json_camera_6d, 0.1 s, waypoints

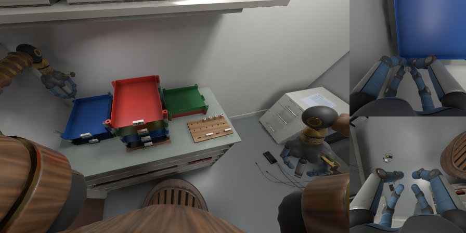R 580 242 537, 27 85 45, -60 -22 77, 38, tips 0 -29 179, 29 0 179, 0 29 179, -29 0 179. L -726 -151 814, 2 60 80, 85 42 -33, 13, tips 0 16 177, 17 0 177, 0 -16 178, -16 0 178. Base. Head 5 54. Camera 769, 0 -59 -81
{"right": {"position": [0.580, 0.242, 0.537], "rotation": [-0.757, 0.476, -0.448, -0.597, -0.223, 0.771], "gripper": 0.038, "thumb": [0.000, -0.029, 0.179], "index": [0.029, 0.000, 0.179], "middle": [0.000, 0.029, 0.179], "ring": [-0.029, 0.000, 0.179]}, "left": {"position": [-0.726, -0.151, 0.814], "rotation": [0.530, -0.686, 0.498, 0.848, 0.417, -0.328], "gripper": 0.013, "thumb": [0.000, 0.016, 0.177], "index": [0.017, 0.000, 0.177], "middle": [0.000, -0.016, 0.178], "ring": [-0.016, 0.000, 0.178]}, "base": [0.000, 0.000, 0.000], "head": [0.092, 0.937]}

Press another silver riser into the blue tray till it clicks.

{"right": {"position": [0.580, 0.243, 0.537], "rotation": [-0.757, 0.475, -0.449, -0.597, -0.224, 0.770], "gripper": 0.038, "thumb": [0.000, -0.029, 0.179], "index": [0.029, 0.000, 0.179], "middle": [-0.001, 0.030, 0.179], "ring": [-0.030, 0.000, 0.179]}, "left": {"position": [-0.757, -0.151, 0.828], "rotation": [0.523, -0.690, 0.501, 0.852, 0.420, -0.311], "gripper": 0.000, "thumb": [0.000, -0.005, 0.163], "index": [-0.013, 0.001, 0.156], "middle": [0.000, 0.014, 0.157], "ring": [0.013, 0.001, 0.158]}, "base": [0.000, 0.000, 0.000], "head": [0.092, 0.937]}
